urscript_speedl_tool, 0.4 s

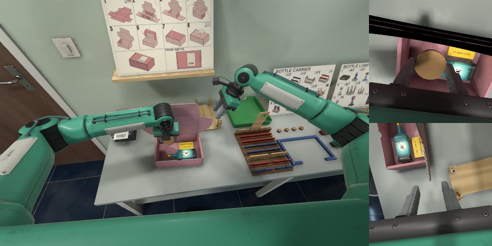R 155 485 468, -36 93 -3, -8 0 100, 41. L -81 593 387, -1 99 12, 100 0 8, 56. Base. Head -4 50. Camera 1441, 0 77 64, 100 0 0

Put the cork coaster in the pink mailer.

speedl(in_tool([0.000, 0.000, 0.000, 0.00, 0.00, 0.00]), a=5) # right
rq_move(161) # right
speedl(in_tool([0.003, -0.002, 0.157, -0.02, -0.03, 0.00]), a=5) # left
rq_move(150) # left
set_base([0.000, 0.000, 0.000])
set_head([0.00, 0.00])
